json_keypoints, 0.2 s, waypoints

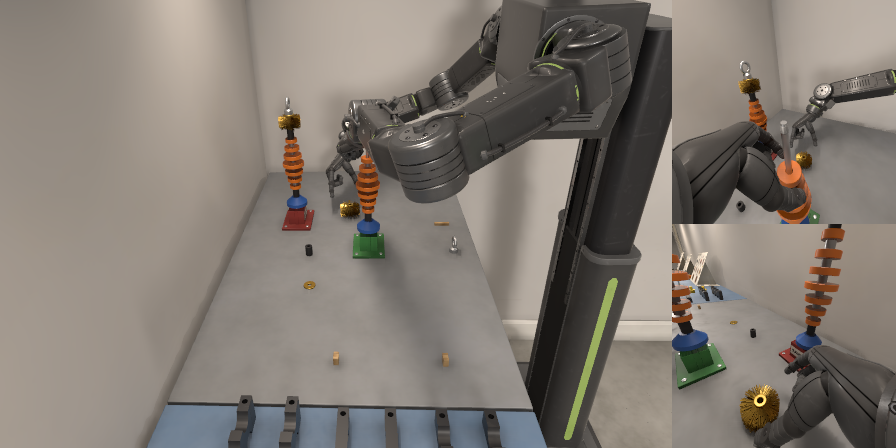R 480 -273 67, -29 50 -82, 87 50 -1, 51, tips 13 -4 104, 13 82 106, 6 37 62, -8 34 56, -18 33 50. L 415 -70 250, -36 -43 -82, -76 65 0, 27, tips 13 -11 105, 12 -67 105, 5 -36 61, -8 -34 53, -18 -33 48. Base. Camera 412 975 663, 7 -87 -49, -100 -5 -4
{"right": {"points": [514.9, -332.9, 165.3, 448.9, -291.2, 67.4, 510.7, -255.7, 66.8], "thumb": [12.7, -4.1, 104.2], "index": [12.8, 82.4, 105.6], "middle": [5.6, 36.9, 61.9], "ring": [-8.1, 33.7, 55.7], "little": [-18.2, 32.8, 49.8]}, "left": {"points": [458.4, -17.8, 349.2, 396.6, -54.4, 250.2, 432.8, -85.1, 250.3], "thumb": [12.6, -11.5, 104.6], "index": [12.4, -66.7, 105.1], "middle": [5.3, -36.4, 61.0], "ring": [-8.1, -34.2, 53.0], "little": [-18.5, -33.0, 47.6]}, "base": [0.0, 0.0, 0.000]}

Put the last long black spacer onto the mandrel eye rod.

{"right": {"points": [514.9, -332.8, 165.3, 449.0, -291.1, 67.4, 510.7, -255.6, 66.8], "thumb": [13.2, -4.5, 105.0], "middle": [5.6, 36.9, 62.0], "ring": [-8.1, 34.1, 55.0], "little": [-18.1, 32.9, 49.8]}, "left": {"points": [459.6, -16.4, 349.5, 397.5, -52.8, 250.5, 434.3, -83.9, 250.6], "thumb": [12.7, -11.3, 104.6], "index": [12.5, -67.1, 105.1], "middle": [5.3, -36.7, 62.5], "ring": [-8.1, -34.2, 55.3], "little": [-17.5, -33.0, 49.7]}, "base": [0.0, 0.1, 0.000]}
